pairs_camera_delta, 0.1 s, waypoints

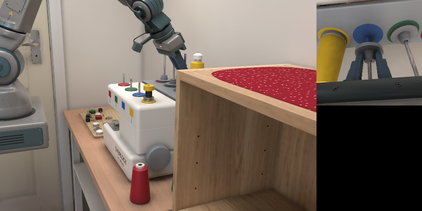R 77 -107 1002, 48 77 43, -39 -25 88, 23. Camera 1160, 2 -96 -27

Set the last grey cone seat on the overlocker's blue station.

position x=-1 y=+30 z=+9 grip=-23
